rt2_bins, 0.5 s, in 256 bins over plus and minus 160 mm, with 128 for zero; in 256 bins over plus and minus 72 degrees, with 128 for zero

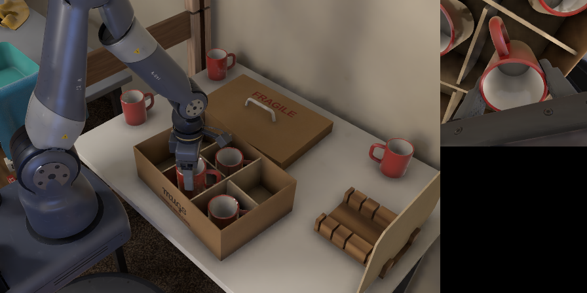R 345 -89 112, -1 0 -100, -76 -65 1, 70. Base. Camera -147 -693 914, 51 53 -68, 72 -70 0

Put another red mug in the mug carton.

0 129 126 97 127 128 128 63 128 128 128
